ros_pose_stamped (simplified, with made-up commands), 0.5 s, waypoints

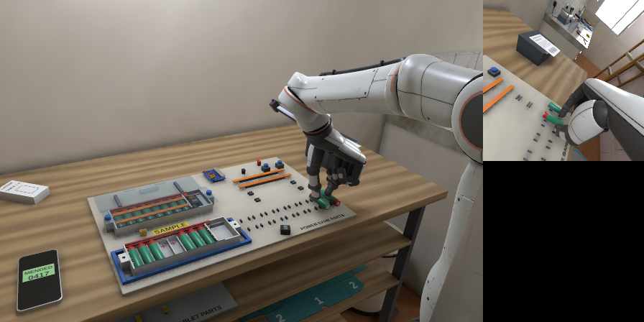R 531 -35 873, -2 6 -100, 27 -96 -6, 6, tips 21 46 176, 24 86 178, 7 62 106, -14 57 94, -30 56 85. Base. Camera -213 385 1360, 86 -23 -45, -24 -97 4
pose: {position: {x: 0.5307, y: -0.0346, z: 0.8728}, orientation: {x: -0.990, y: -0.136, z: 0.004, w: 0.029}}
gripper: {position: 0.0065}
thumb: {thumb_x: 0.0214, thumb_y: 0.0464, thumb_z: 0.1764}
index: {index_x: 0.0242, index_y: 0.0862, index_z: 0.1777}
middle: {middle_x: 0.0069, middle_y: 0.0622, middle_z: 0.1059}
ring: {ring_x: -0.0138, ring_y: 0.0570, ring_z: 0.0939}
little: {little_x: -0.0304, little_y: 0.0558, little_z: 0.0846}
base: {forward: 0.0000, left: 0.0000, turn_left: 0.000}

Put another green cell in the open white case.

pose: {position: {x: 0.5320, y: -0.0353, z: 0.8708}, orientation: {x: -0.990, y: -0.136, z: 0.005, w: 0.024}}
gripper: {position: 0.0071}
thumb: {thumb_x: 0.0214, thumb_y: 0.0458, thumb_z: 0.1768}
index: {index_x: 0.0252, index_y: 0.0868, index_z: 0.1783}
middle: {middle_x: 0.0062, middle_y: 0.0613, middle_z: 0.1058}
ring: {ring_x: -0.0139, ring_y: 0.0571, ring_z: 0.0938}
little: {little_x: -0.0300, little_y: 0.0557, little_z: 0.0845}
base: {forward: -0.0001, left: 0.0001, turn_left: 0.000}
